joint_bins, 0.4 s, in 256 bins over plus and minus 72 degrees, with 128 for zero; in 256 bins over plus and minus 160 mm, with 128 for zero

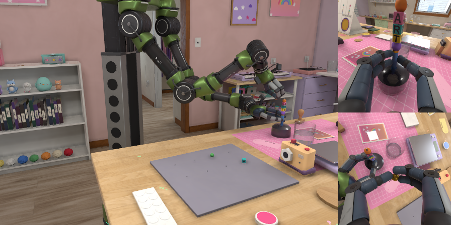R joints -1 33 94 36 -109 70, 717 -148 194, 58 0 -82, 38 -88 27, 5, tips 0 -13 129, 12 5 129, -12 13 130. L joints -15 21 65 86 -50 5, 741 -72 80, 90 -42 -14, -43 -90 0, 7, tips 0 13 145, 12 -11 146, -12 -11 146. Torso joints 551. Base. Camera 635 -1369 467, -31 91 -28, 95 32 -2

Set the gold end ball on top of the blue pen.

123 135 115 129 128 119 0 128 128 128 128 128 128 128 128 128 128 128 128 128 128 128 0 128 128 128 128 128 128 128 128 128 128 128 128 128
